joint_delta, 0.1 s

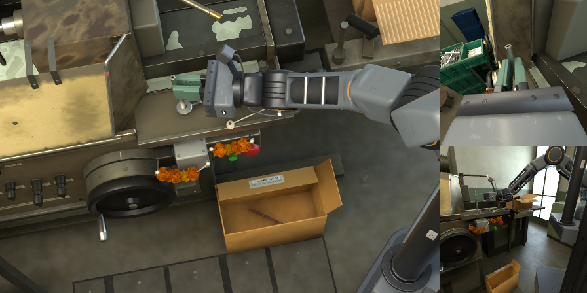R joints -90 50 86 139 49 26, -16 684 967, -49 87 -7, 87 49 1, 9. Torso joints 458. Camera -461 198 2188, 29 27 -92, 57 -82 -6

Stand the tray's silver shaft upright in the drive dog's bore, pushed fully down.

R503509508522544480491
